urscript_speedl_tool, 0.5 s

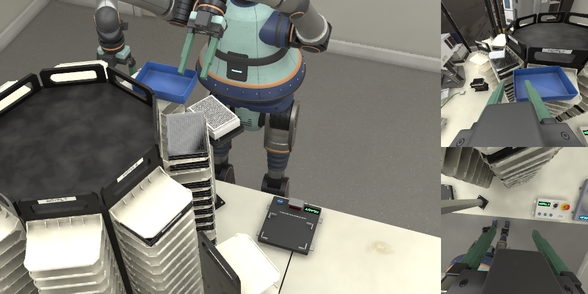R -330 1120 1288, 0 100 0, -94 0 34, 80. L -98 883 1057, -29 53 -80, -94 2 35, 45. Camera 1555, -3 73 68, 100 4 0

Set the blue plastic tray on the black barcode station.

speedl(in_tool([0.000, 0.000, 0.000, 0.00, 0.00, 0.00]), a=5) # right
rq_move(0) # right
speedl(in_tool([-0.015, 0.000, 0.061, 0.01, 0.00, 0.01]), a=5) # left
rq_move(159) # left
